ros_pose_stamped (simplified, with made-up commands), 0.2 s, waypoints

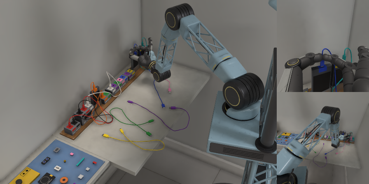R 733 -592 1002, 77 -62 16, -62 -78 0, 0, tips 0 -12 159, 30 113 166, 0 8 162, -30 113 166. Base. Camera 116 1435 2290, 22 -76 -61, -96 -27 -2
pose: {position: {x: 0.7328, y: -0.5918, z: 1.0018}, orientation: {x: 0.612, y: -0.215, z: 0.719, w: 0.251}}
gripper: {position: 0.0000}
thumb: {thumb_x: 0.0000, thumb_y: -0.0120, thumb_z: 0.1594}
index: {index_x: 0.0303, index_y: 0.1129, index_z: 0.1663}
middle: {middle_x: 0.0000, middle_y: 0.0077, middle_z: 0.1620}
ring: {ring_x: -0.0303, ring_y: 0.1132, ring_z: 0.1659}
base: {forward: 0.0000, left: 0.0000, turn_left: 0.000}

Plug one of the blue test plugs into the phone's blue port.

pose: {position: {x: 0.7325, y: -0.5913, z: 0.9933}, orientation: {x: 0.615, y: -0.216, z: 0.716, w: 0.250}}
gripper: {position: 0.0005}
thumb: {thumb_x: 0.0000, thumb_y: -0.0020, thumb_z: 0.1525}
index: {index_x: 0.0303, index_y: 0.1121, index_z: 0.1668}
middle: {middle_x: 0.0000, middle_y: -0.0083, middle_z: 0.1510}
ring: {ring_x: -0.0303, ring_y: 0.1120, ring_z: 0.1675}
base: {forward: 0.0001, left: 0.0000, turn_left: 0.000}
